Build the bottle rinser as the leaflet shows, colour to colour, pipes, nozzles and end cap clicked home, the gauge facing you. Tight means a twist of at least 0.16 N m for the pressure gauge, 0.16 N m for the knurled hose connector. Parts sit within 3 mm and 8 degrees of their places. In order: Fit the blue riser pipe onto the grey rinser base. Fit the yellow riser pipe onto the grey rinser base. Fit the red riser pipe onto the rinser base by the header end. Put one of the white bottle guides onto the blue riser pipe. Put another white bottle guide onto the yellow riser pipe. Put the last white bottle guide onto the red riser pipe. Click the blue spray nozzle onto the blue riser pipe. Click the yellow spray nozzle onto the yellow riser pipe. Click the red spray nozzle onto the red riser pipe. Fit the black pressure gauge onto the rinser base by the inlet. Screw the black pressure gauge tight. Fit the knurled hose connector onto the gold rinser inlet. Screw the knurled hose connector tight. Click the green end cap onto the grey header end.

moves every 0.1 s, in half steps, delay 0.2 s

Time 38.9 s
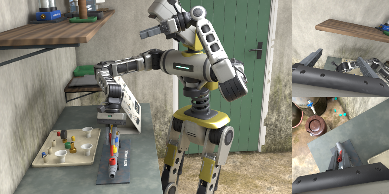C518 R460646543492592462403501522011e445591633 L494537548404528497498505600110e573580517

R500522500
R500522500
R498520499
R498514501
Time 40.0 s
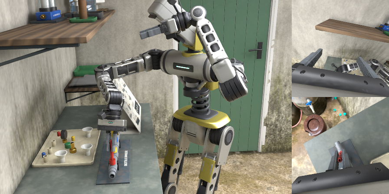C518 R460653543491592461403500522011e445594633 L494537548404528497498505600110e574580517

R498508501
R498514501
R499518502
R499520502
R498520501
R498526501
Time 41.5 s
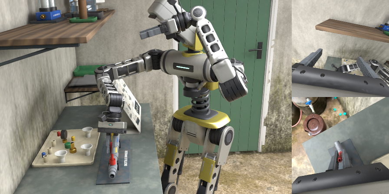C518 R460655543491592461402500522011e445596633 L494537547404528497498505600110e574580517

hold
R498492501502500501540
R497492503502500501540
R499494502502500501540
R502500501500500500523
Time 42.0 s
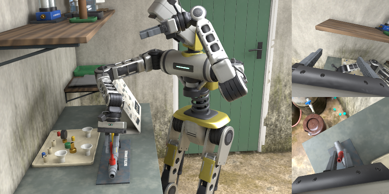C518 R459654543491592462403500522050e445595633 L494537548404528497498505600110e573580517

R502502499500500500500
hold
R500496500
R500470500
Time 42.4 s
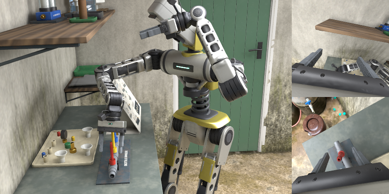C518 R459654543491592462403500522073e445595633 L494537548404528497498505600110e573580517

R498442501
R484426514498498499500
R465428529496494499500
R445460549496490501500
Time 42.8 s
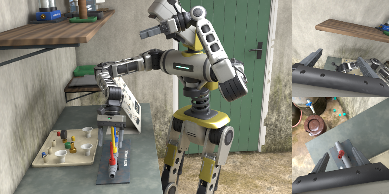C518 R458644544491592462402500522073e444591635 L494537548404528497498505600110e574580517

R431498566494490500500e472496590
R427522575492488500500
R430532580492488500500
R435538581494488500500
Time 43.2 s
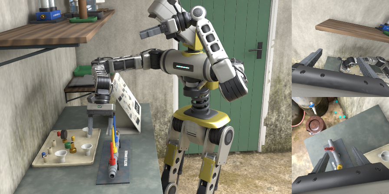C518 R444641557494590456401501514073e438589653 L494537548404528497498505600110e574580517

R442540581492486500500
R447544583492486500500
R453548586491488502500
R461554585491490502500
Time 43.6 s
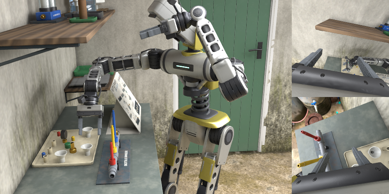C518 R431649575499587451400501504073e438593674 L494537548404528497498505600110e574580517

R469558581494490500500
R481558561496492501500
R489552540
R495532519500498500500
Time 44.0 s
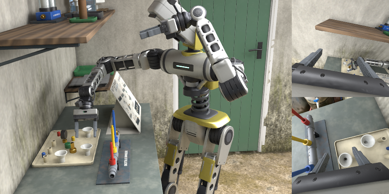C518 R424661592502584446400500497073e442595689 L494537548404528497498505600110e574580517

hold
hold
hold
hold
hold
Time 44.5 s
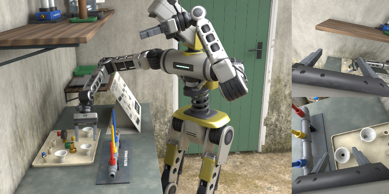C518 R424665594502584446400500496073e442596690 L494537548404528497498505600110e574580517

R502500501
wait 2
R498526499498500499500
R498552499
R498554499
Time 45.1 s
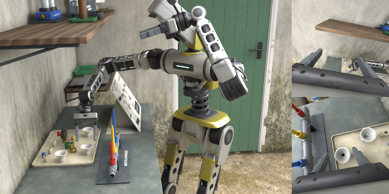C518 R424666594502584446400500496073e442597689 L494537548404528497498505600110e574580517

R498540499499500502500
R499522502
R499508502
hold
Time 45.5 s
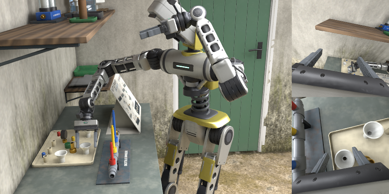C518 R423676594502584445400500496073e442601687 L494537548404528497498505600110e574580517

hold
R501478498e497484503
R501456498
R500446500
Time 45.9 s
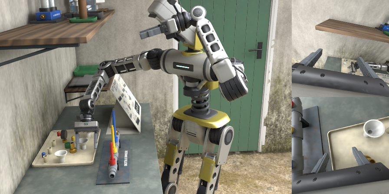C518 R423676594502584445400500496073e442600687 L494537548404528497498505600110e574580517

R499452502
R500470500
hold
hold
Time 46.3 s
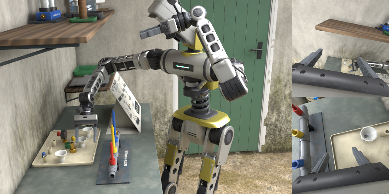C518 R423666594502584445400499496073e442596690 L494537548404528497498505600110e574580517

hold
R498490522500496500500
R495480548500492500500
R490472566500482500500
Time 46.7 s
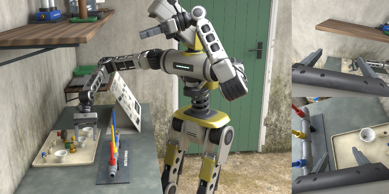C518 R423664596502584445400500495073e442595691 L494537548404528497498505600110e574580517

R484470570502472499500
R475486566501470498500
R468506553500472500500
R470528533500482500500
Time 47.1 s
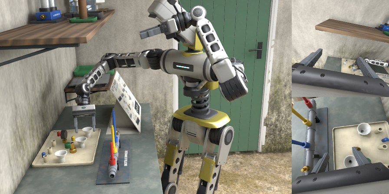C518 R420659610512584447402500478073e446592700 L494537548404528497498505600110e574580517

R476536510
R487528501
hold
hold
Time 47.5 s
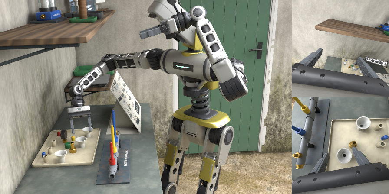C518 R415665614517584448405500470073e445594698 L494537548404528497498505600110e574580517

hold
R493524502
R489548503
R491554502
R498544499
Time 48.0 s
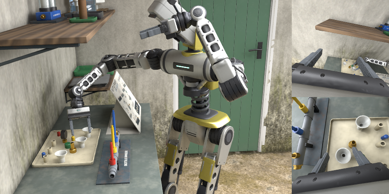C518 R414669615516584448404500470073e445596696 L494537548404528497498505600110e574580517

R500526500
R500508500
hold
hold
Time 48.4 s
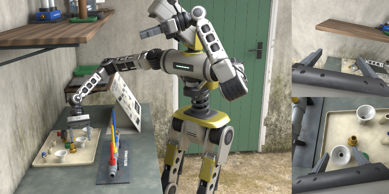C518 R413677615516584448404500470073e444599694 L494537548404528497498505600110e574580517

R500500500500500500477
hold
hold
hold
R502484499
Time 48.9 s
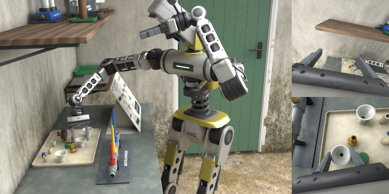C518 R413676615516584448404500470057e444599694 L494537548404528497498505600110e574580517

R505456497500498500492
R515428492
R532414484500494500500
R546410478502490501500
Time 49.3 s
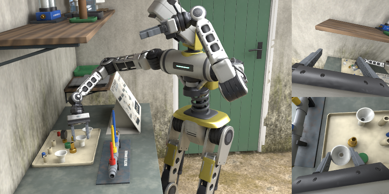C518 R414670614516584448405500470057e445595697 L494537548404528497498505600110e574580517

R555410474502490499500
R560412471501490498500
R562416472498488499500e498474501
R565416471498488499500e497476497
